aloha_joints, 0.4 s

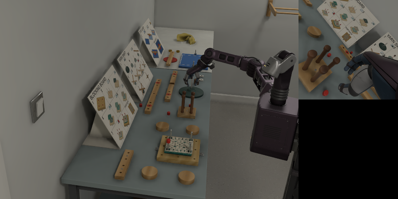R joints 110 68 -108 65 118 -63 -38, 544 -425 158, 0 1 -100, 87 50 0, 30, tips 13 18 104, 20 61 105, 5 61 105, -8 34 55, -18 33 50. Torso joints 565. Base. Camera -11 1405 991, 37 -82 -44, -91 -42 3
[1.913, 1.178, -1.877, 1.127, 2.068, -1.105, -0.669, 0.37, 0.013, 0.018, 0.104, 0.020, 0.061, 0.105, 0.005, 0.061, 0.105, -0.008, 0.034, 0.055, -0.018, 0.033, 0.050, 0.565, 0.000, 0.000, 0.000]

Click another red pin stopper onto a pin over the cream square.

[1.690, 1.172, -1.836, 1.037, 2.151, -0.976, -0.835, 0.37, 0.013, 0.018, 0.104, 0.020, 0.061, 0.104, 0.005, 0.061, 0.105, -0.008, 0.034, 0.055, -0.018, 0.033, 0.050, 0.565, 0.000, 0.000, 0.000]
